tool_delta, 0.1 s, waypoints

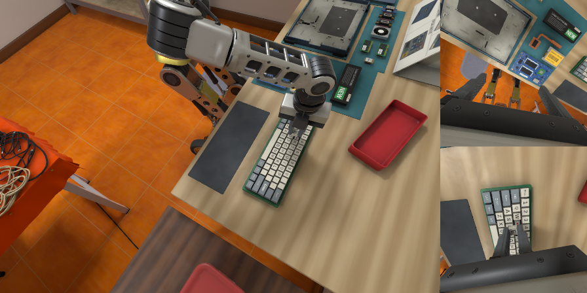R 160 546 330, 0 100 0, 92 0 -39, 16. L 220 334 746, 0 100 0, -23 0 -97, 110. Base. Camera 1424, -10 88 47, 99 11 0

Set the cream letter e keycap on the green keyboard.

R502510504500500514492 L500500500 B501500500
